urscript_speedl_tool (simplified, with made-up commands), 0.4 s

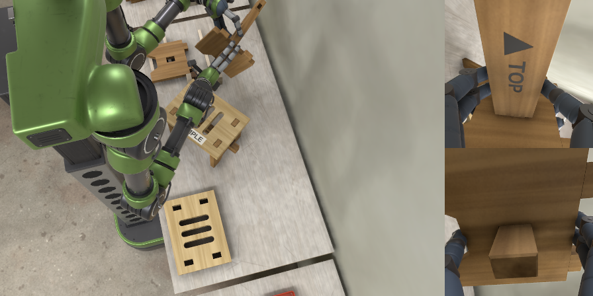R 21 1186 797, 51 3 86, 41 -89 -21, 124, tips 0 -73 146, 12 69 147, -12 69 147. L 57 1184 870, 56 48 -68, 43 -87 -25, 52, tips 0 31 144, 12 -38 146, -12 -37 147. Base. Camera 1535, 1 93 36, 100 -1 0

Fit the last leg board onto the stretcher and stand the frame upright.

right: speedl(in_tool([0.000, 0.000, 0.000, 0.00, 0.00, 0.00]), a=5)
right: rq_move(34)
right: set_thumb([0.000, 0.000, 0.000])
right: set_index([0.000, 0.000, 0.000])
right: set_middle([0.000, 0.000, 0.000])
left: speedl(in_tool([0.000, 0.000, 0.000, 0.00, 0.00, 0.00]), a=5)
left: rq_move(127)
left: set_thumb([0.000, 0.042, 0.005])
left: set_index([0.000, -0.034, 0.003])
left: set_middle([0.000, -0.038, 0.004])
set_base([0.000, 0.000, 0.000])
